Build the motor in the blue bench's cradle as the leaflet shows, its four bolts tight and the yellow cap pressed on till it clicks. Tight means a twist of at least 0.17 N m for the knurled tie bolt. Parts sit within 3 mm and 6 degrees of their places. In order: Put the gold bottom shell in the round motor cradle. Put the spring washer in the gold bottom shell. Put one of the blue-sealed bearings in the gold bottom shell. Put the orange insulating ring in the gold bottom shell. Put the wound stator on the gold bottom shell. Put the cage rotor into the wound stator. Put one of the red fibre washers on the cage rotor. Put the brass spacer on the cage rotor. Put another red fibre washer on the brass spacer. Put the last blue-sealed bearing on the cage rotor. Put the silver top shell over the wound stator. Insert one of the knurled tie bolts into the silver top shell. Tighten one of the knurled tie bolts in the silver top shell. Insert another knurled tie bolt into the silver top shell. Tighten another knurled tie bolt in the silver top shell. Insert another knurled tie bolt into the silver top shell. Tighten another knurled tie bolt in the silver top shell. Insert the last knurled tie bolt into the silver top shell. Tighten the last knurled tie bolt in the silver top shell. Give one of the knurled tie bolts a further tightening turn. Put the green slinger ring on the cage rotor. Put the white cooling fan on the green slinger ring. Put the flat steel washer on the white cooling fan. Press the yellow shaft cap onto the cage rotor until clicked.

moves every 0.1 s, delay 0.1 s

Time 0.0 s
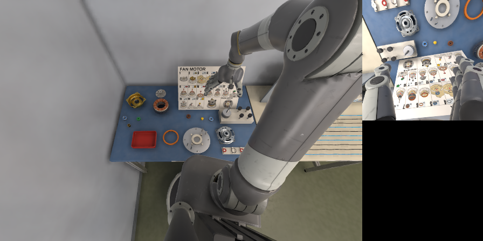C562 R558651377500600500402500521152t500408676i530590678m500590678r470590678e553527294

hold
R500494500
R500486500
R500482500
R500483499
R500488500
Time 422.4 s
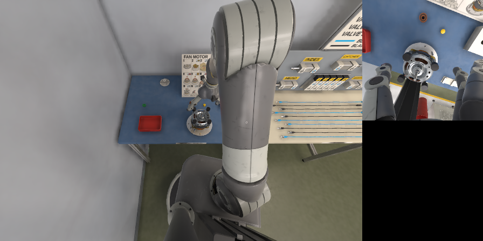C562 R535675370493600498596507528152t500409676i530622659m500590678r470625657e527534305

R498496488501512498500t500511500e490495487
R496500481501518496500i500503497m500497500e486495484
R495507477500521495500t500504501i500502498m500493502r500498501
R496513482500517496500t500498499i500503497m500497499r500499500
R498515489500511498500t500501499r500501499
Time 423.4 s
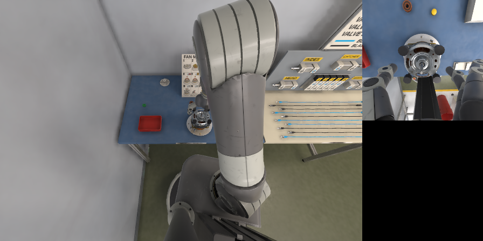C562 R533680359500600500600500492123t500424677i530620661m500570679r470624658e519533299

hold
hold
hold
R500506501500498500500
R499512502500495500500
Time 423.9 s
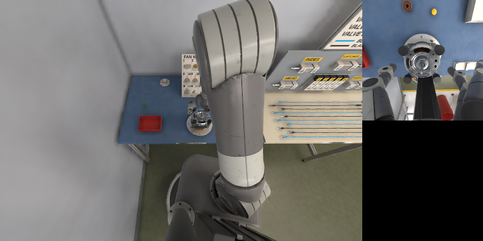C562 R533680359500600500600500492129t500423676i530625657m500575678r470624658e519533299

R500516502500495500500
R500517500500497500500
R500516500
R500512500500499500500
R500506500
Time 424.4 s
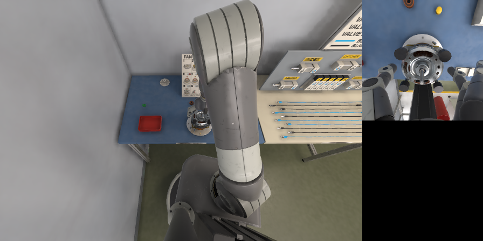C562 R533688360500600500600500499129t500423676i530625657m500575678r470624658e519538306

hold
hold
hold
Rt500506500m500497500
Rt500514500m500489500
Rm500489500
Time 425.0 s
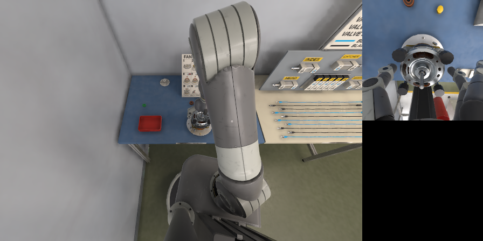C562 R533690360500600500600500500129t500423676i530625657m500575678r470624658e519538307

Rt500508500m500489500
Rt500493500m500496500
Rt500501501i500498502m500489501r500499500
Rt500511502i500494505m500476500r500496504
Rt500522501i500493506m500464497r500493506
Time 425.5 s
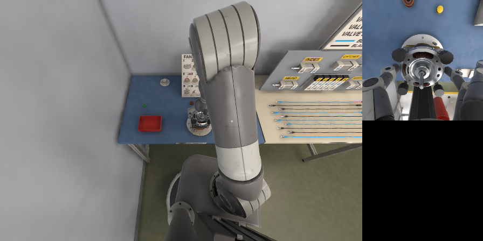C562 R533690360500600500600500499112t500429676i530625657m500564678r470623658e519538307

Rt500520501i500493506m500466497r500492506
Rt500523499i500492506m500462495r500491506
Ri500492506r500493505
Ri500492506r500492505
Ri500492505m500463496r500492505
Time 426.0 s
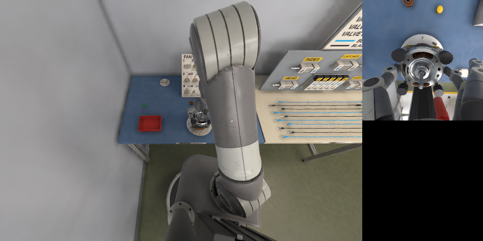C562 R533690360500600500600500499106t500432676i530613666m500562678r470611668e519538307

hold
Rt500520500i500498501m500465496r500494503
Ri500496502m500466497r500495502
Rt500519500i500495503m500467497r500495502
Rm500468497r500495502
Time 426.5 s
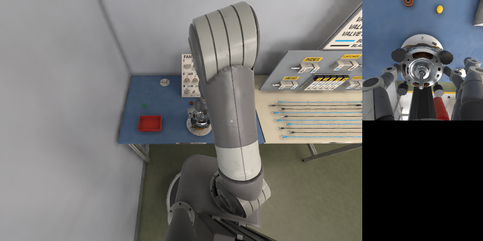C562 R533690360500600500600500499107t500432676i530605671m500562678r470601674e518538307

R499500499i500496502r500495502
R499500498
R499500497500499500500
R499499497t500521500i500498500m500462496
R498499497500499501500t500522500i500498501
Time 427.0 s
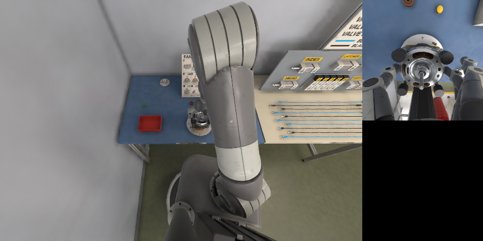C562 R533690360501600500600499500107t500432676i530599675m500563678r470595676e518538307

R499499497i500497501m500462496
Ri500497501
hold
R499499497
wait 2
R499499496
R498499495
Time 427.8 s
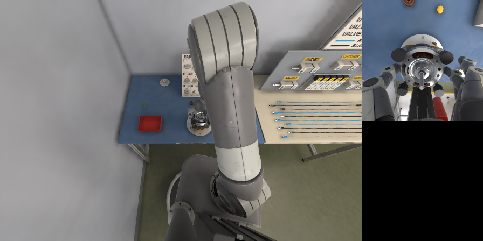C562 R533690359501600500600499501107t500432676i530594676m500562678r470594676e518538307

hold
R499499495
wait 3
R499499496t500511501m500480500
Rt500501500m500500501
Rt500498500m500501500
Rt500497500m500502500
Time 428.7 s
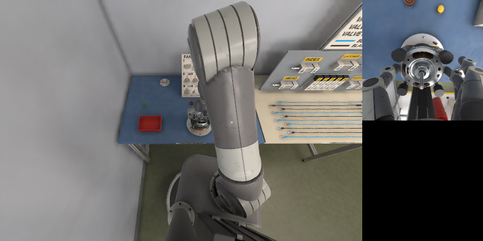C562 R533690359501600501600499501108t500432676i530594676m500563678r470594676e518538306

Rt500496501m500502500
Rt500491501i500509496m500510500r500509496
Rt500492500i500517491m500512500r500519490
Rt500495500i500517490m500509500r500520489
Rt500499499i500516489m500503499r500516489
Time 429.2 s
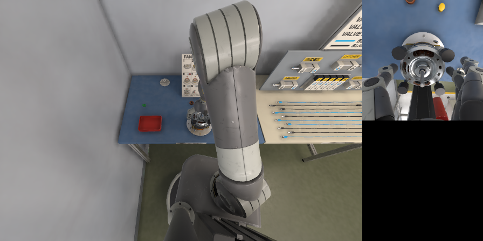C562 R532690358500600500600500501123t500425677i530599674m500571679r470599674e519538306

Rt500499500i500514490r500511491
Rt500499500i500510492r500505496
Ri500507495r500506495
R500500501
R501500502r500505496
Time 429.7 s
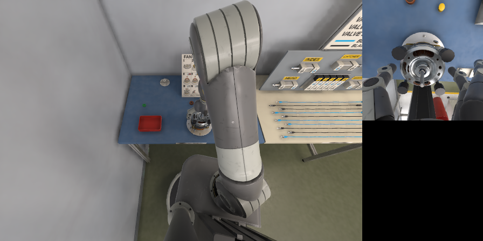C562 R532690358500600500600500501132t500421676i530622659m500577678r470619662e519538306

R501499503i500501499r500505496
R500496502
R500489501r500502498
R501480500r500502498
R501477500
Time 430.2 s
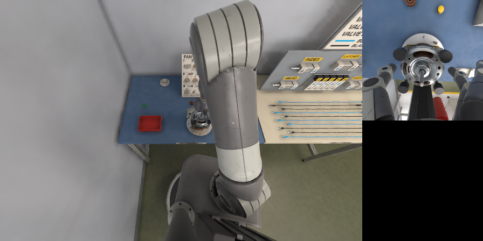C562 R533688359500600500600500501132t500422676i530625657m500577678r470623659e519537305

R500480500r500503497
R500486501
hold
R500499500r500504496
hold
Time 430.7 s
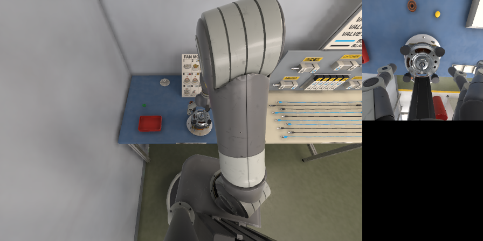C562 R533679360500600500600500501132t500422676i530625657m500577678r470622659e521533299

hold
hold
R495493506t500508499m500490500r500503498
R487487514t500511499m500487500
R475488522t500510499m500487500
R464493527500501500500t500507500m500487501
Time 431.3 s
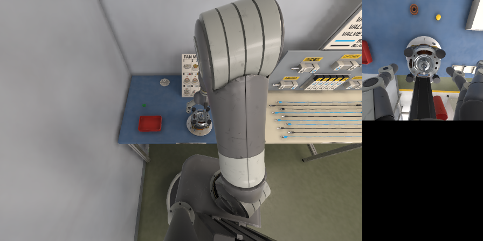C562 R530676362500600500600500501117t500428676i530625657m500569678r470624658e519533298

R456496528t500505500m500487500
R454497527500501500500t500505500m500487500
R453499525t500508500m500488498
R452500523t500509500m500488492
R452500522t500510500m500488487
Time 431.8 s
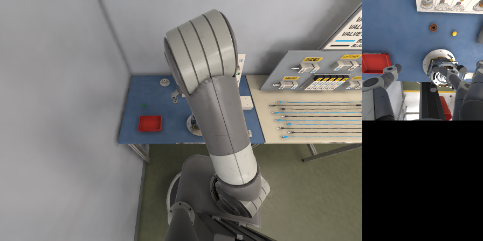C562 R507673377501600500600499499090t500436676i530625657m500550677r470625657e508540302

R451500521501501501500t500510500m500488485
R451501520t500509500m500489490
R451503520t500511493m500489495
R451504519t500512488m500491498
R450504517500501501500t500512484
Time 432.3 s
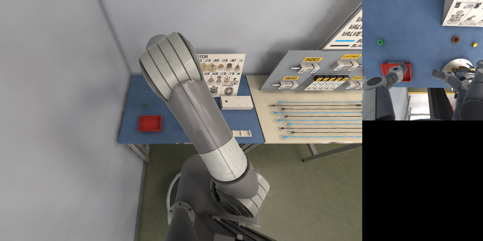C562 R480674388500600500600500498056t500451675i530625657m500530661r470625657e495551307

R450505515t500512487
R450508515t500509492m500499500
R450512513t500507497
R451516511501500500500t500505500
R455523507t500505501
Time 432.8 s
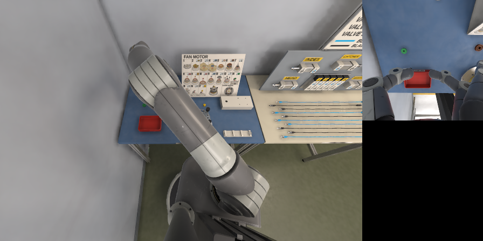C562 R452678397500600499600500497033t500468657i530625657m500524660r470625657e484568313

R461531504
R472539501
R484542500
R494535499
R499524500
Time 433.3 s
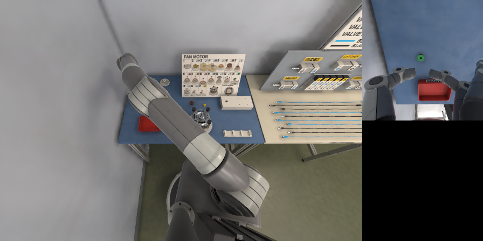C562 R433696398501600499600499497028t500473658i530625657m500524660r470625657e477590318

R501512501
R501504500
hold
hold
hold
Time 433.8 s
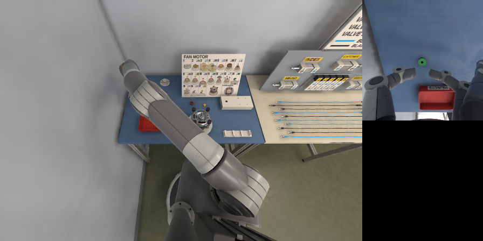C562 R433703398500600500600500497028t500473658i530625657m500524660r470625657e476593319

hold
hold
R500510500
R500521500
R500527500
R499526500
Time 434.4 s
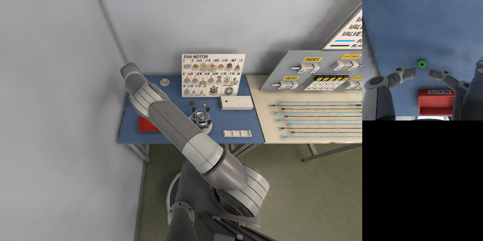C562 R433707398500600500600500497028t500473658i530625657m500524660r470625657e476596320

R500520499
R500513500
R500506500
hold
R500499500
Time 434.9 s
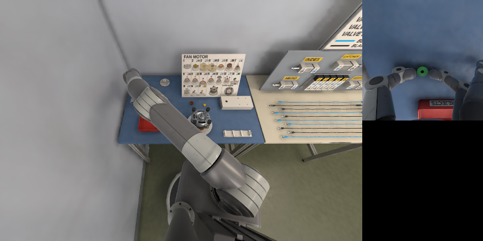C562 R433717398500600500600500497028t500473658i530625657m500524660r470625657e476603321

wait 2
Rt500503500m500495500
hold
Rt500504500m500495500
Rt500504500m500495500
hold
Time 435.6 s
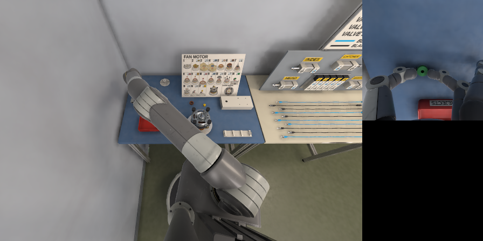C562 R432717398500600500600500497021t500476658i530625657m500520660r470625657e476603321

Rt500504500m500498500
Rt500500499
Rt500501498i500497503m500496498r500497503
Rt500503497i500493506m500493496r500493506
Ri500493506m500492496r500493506
